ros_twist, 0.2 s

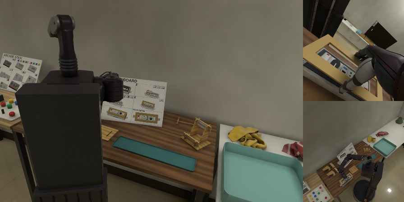R 339 116 88, -15 0 -99, -86 50 13, 81, tips 13 -10 103, 17 86 105, 3 85 105, -10 85 102, -23 81 89. Base. Camera -726 -153 722, 88 -20 -44, -19 -98 7

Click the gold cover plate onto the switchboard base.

twist: {linear: {x: 0.001, y: 0.002, z: -0.005}, angular: {x: 0.00, y: 0.00, z: 0.00}}
gripper: {position: 0.068}
thumb: {thumb_x: 0.000, thumb_y: 0.000, thumb_z: 0.000}
index: {index_x: 0.000, index_y: 0.000, index_z: 0.000}
middle: {middle_x: 0.000, middle_y: 0.000, middle_z: 0.000}
ring: {ring_x: 0.000, ring_y: 0.000, ring_z: 0.000}
little: {little_x: 0.000, little_y: 0.000, little_z: 0.000}
cmd_vel: {linear: {x: 0.000, y: 0.000}, angular: {z: 0.00}}
